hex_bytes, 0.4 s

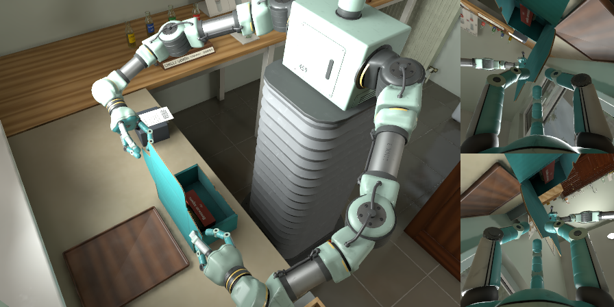R -255 798 711, 53 34 -78, 57 -82 4, 30, tips 0 -23 147, 20 11 147, -20 12 147. L -52 793 412, -53 34 78, -25 81 -53, 30, tips 0 23 147, 20 -11 147, -20 -12 147. Base. Camera 989, 2 75 66, 100 -2 0

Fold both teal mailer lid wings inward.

802801857800800800C968008008008008008008008008008037FC863800800800CB2800800800800800800800800800800800800
